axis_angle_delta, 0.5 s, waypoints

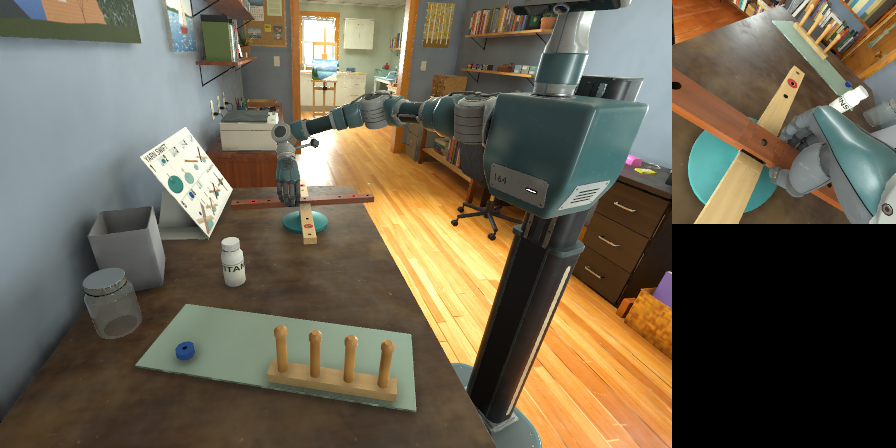R 408 -549 870, -4 3 -100, 23 97 2, 30, tips 15 25 124, 21 70 125, 4 70 125, -12 70 122, -28 68 110. Base. Camera 712 452 1318, -37 -81 -46, -91 40 3

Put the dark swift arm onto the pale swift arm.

position: -0.2 0.1 -0.4; rotation: 0.09 0.87 0.48 0.1; gripper: 1.5; thumb: 0.0 3.3 -1.3; index: -0.1 -1.9 -0.6; middle: 0.0 -1.1 -0.4; ring: 0.0 -0.5 -0.1; little: 0.0 0.0 0.0
base: 0.0 -0.1 0.0
